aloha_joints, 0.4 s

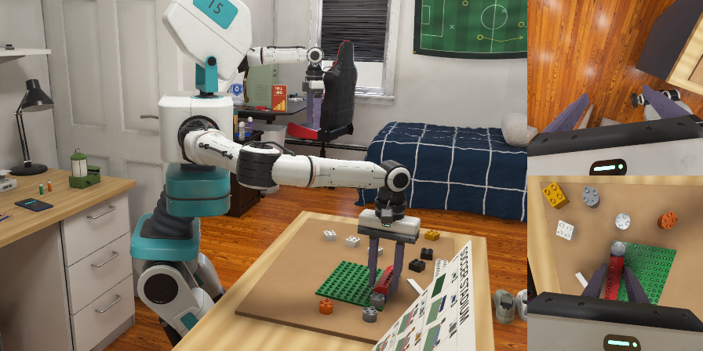R joints 96 69 -103 78 -86 83 -48, 478 -496 51, 0 0 -100, -84 55 0, 42. L joints -34 132 37 79 124 -92 15, 478 402 268, 0 0 -100, 0 -100 0, 128. Torso joints 308. Base. Camera 87 -1510 610, 10 96 -28, 99 -10 1
[-0.588, 2.308, 0.646, 1.380, 2.169, -1.605, 0.261, 1.00, 1.679, 1.201, -1.797, 1.370, -1.510, 1.456, -0.831, 0.33, 0.308, 0.000, 0.000, 0.000]

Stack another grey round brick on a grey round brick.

[-0.589, 2.308, 0.645, 1.381, 2.169, -1.604, 0.262, 1.00, 1.724, 1.219, -1.771, 1.374, -1.510, 1.525, -0.881, 0.41, 0.308, 0.000, 0.000, 0.000]
